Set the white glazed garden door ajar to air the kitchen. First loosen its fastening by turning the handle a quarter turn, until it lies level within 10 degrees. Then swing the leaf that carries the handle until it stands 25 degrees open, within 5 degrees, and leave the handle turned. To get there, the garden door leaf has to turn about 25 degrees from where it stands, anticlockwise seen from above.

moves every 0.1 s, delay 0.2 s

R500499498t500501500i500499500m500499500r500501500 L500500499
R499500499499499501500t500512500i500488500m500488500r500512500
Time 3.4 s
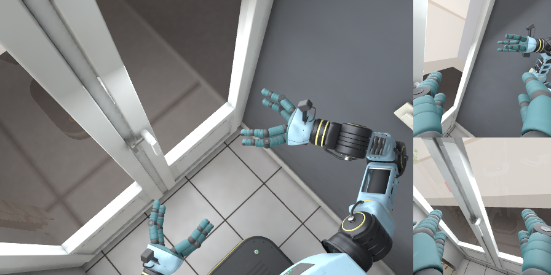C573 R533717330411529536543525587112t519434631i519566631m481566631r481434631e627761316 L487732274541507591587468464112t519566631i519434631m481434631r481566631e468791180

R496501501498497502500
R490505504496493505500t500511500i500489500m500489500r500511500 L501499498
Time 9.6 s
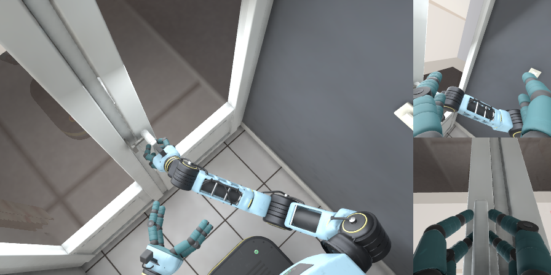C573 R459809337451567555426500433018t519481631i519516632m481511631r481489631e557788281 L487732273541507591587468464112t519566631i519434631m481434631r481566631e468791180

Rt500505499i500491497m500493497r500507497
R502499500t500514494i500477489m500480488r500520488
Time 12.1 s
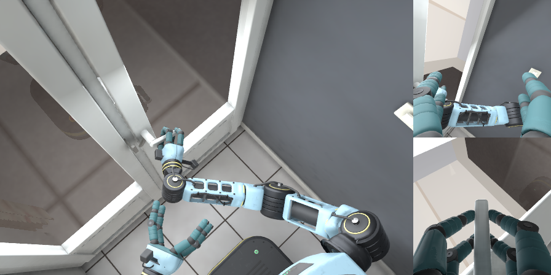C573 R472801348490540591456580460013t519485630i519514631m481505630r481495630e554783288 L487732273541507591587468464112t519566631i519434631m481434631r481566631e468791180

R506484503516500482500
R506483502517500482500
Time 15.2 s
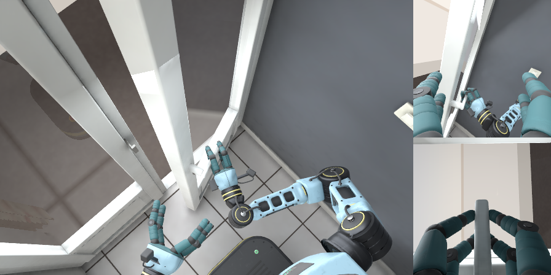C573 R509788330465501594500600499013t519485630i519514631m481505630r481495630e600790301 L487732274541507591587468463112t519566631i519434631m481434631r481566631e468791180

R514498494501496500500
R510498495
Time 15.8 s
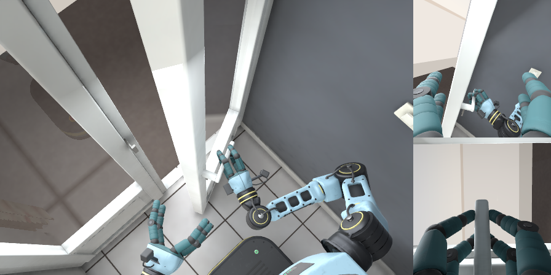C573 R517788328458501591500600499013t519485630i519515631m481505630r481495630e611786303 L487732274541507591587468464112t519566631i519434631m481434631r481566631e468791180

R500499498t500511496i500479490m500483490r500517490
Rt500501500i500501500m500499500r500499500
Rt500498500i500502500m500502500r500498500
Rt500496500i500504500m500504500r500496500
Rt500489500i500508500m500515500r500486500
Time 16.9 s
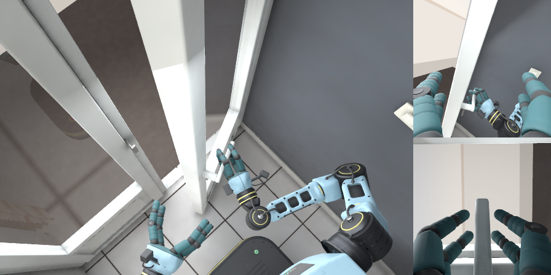C573 R516788327458500591500600500034t519475631i519525631m481522631r481478631e611787303 L487732273541507591587468464112t519566631i519434631m481434631r481566631e468791180

R524500486
R532500481
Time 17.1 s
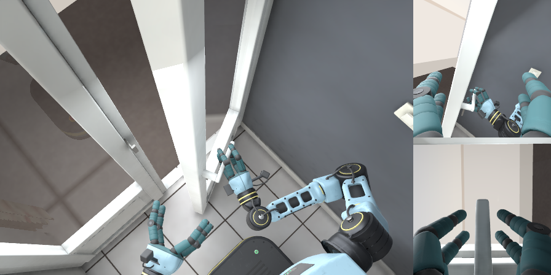C573 R517788327458500591500600500051t519466631i519533632m481532631r481468632e612786303 L487732273541507591587468464112t519566631i519434631m481434631r481566631e468791180

R536500479t500498500
R533499481
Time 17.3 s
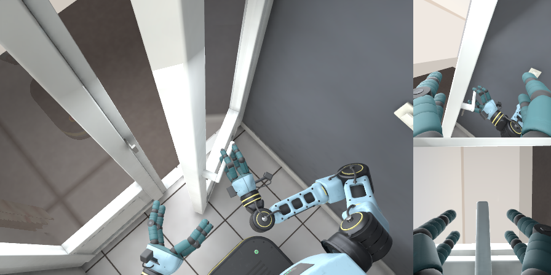C573 R520788325458500591500600500075t519454631i519545632m481545631r481455632e614786303 L487732273541507591587468464112t519566631i519434631m481434631r481566631e468791180

R526500486i500501500
R516500491
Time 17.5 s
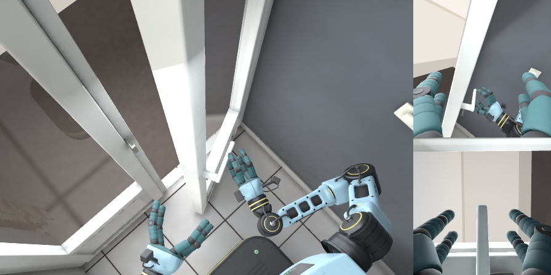C573 R526788322458501591500600500078t519453631i519547631m481547631r481453631e619784302 L487732273541507591587468464112t519566631i519434631m481434631r481566631e468791180

hold
hold
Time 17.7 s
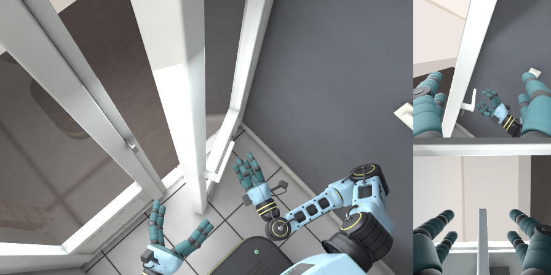C573 R531788319458501591500600499079t519452631i519547631m481547631r481453631e623783302 L487732273541507591587468464112t519566631i519434631m481434631r481566631e468791180

hold
hold
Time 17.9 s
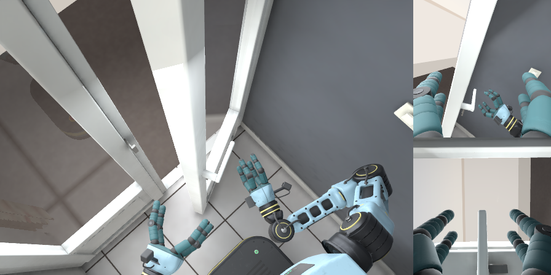C573 R533788318458500591500600500079t519452631i519548631m481548631r481453631e624782301 L487732273541507591587468464112t519566631i519434631m481434631r481566631e468791180

hold
R501499499
R501499498
hold
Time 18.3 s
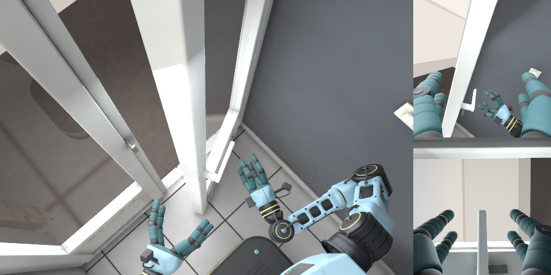C573 R533788318458500591500600500079t519452631i519548631m481548631r481453631e624782301 L487732273541507591587468464112t519566631i519434631m481434631r481566631e468791180

hold
R500499498
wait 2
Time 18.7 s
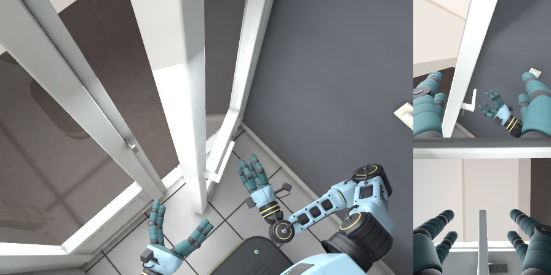C573 R533788318458500591500600500079t519452631i519548631m481548631r481453631e624782301 L487732273541507591587468464112t519566631i519434631m481434631r481566631e468791180

hold
hold
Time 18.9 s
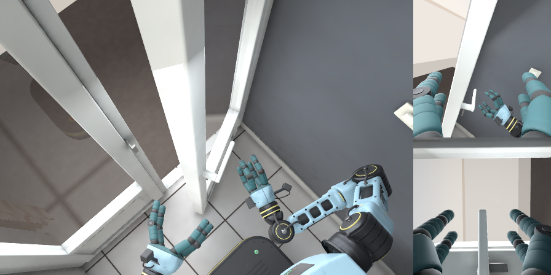C573 R533788317458500591500600500079t519452631i519548631m481548631r481453631e624783301 L487732273541507591587468464112t519566631i519434631m481434631r481566631e468791180

R501500499
hold
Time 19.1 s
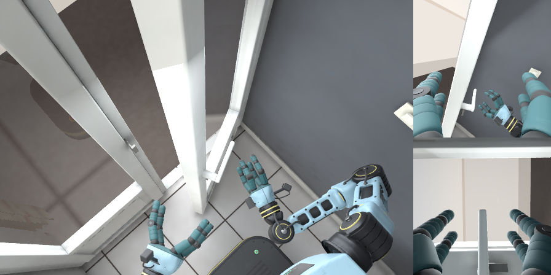C573 R533788317458500591500600500079t519452631i519548631m481548631r481453631e624783301 L487732273541507591587468464112t519566631i519434631m481434631r481566631e468791180

hold
hold
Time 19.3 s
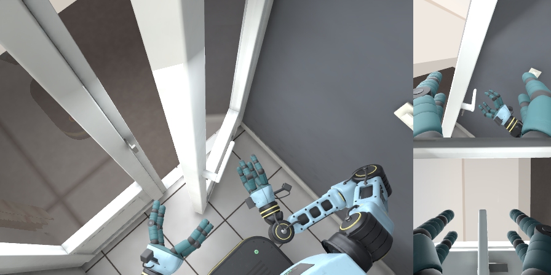C573 R533788317458500591500600500079t519452631i519548631m481548631r481453631e624783301 L487732273541507591587468464112t519566631i519434631m481434631r481566631e468791180

hold
hold
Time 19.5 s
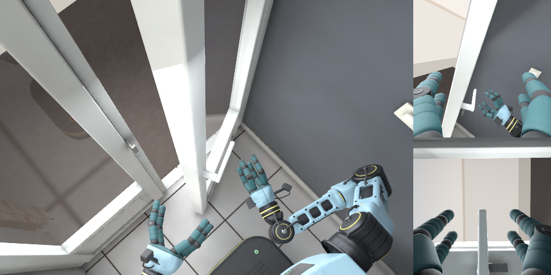C573 R533788317458500591500600500079t519452631i519548631m481548631r481453631e624783301 L487732273541507591587468464112t519566631i519434631m481434631r481566631e468791180

done
